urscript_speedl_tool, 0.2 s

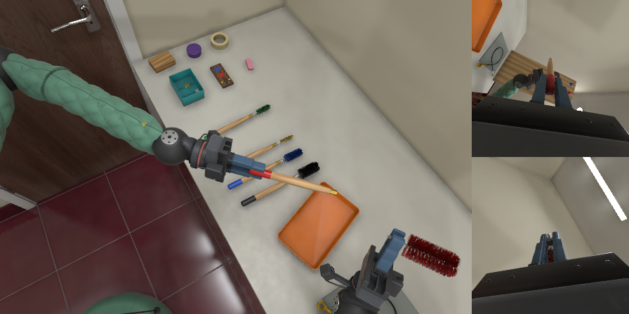R 310 530 86, 14 -81 58, -52 -56 -65, 10. L 74 610 250, 96 1 -27, 8 -97 23, 17. Camera 927, 3 91 42, 100 -4 0

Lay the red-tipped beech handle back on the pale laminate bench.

speedl(in_tool([-0.007, -0.039, -0.011, 0.70, 0.00, 0.00]), a=5) # right
rq_move(255) # right
speedl(in_tool([0.119, -0.064, -0.098, 0.41, 0.54, 0.81]), a=5) # left
rq_move(255) # left
